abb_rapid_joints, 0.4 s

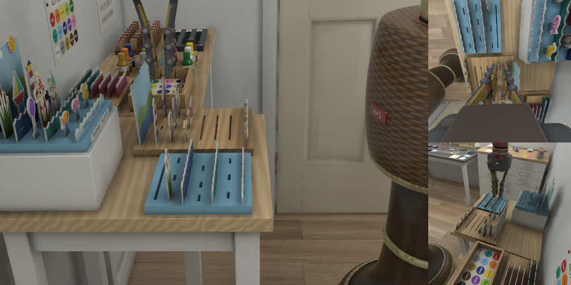R joints -2 24 26 80 0 49 -70, 667 28 977, 0 0 -100, 95 -31 -1, 13. Torso joints 250. Camera 808 943 1261, -22 -87 -43, -96 26 -4
MoveAbsJ [-2.3,24.4,25.9,80.2,0.5,49.4,-69.8], vmax, fine, tool0;
g_MoveTo 13.0;
Set_torso [250.0];

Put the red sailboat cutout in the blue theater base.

MoveAbsJ [6.6,22.3,26.4,82.1,-0.1,49.2,-78.2], vmax, fine, tool0;
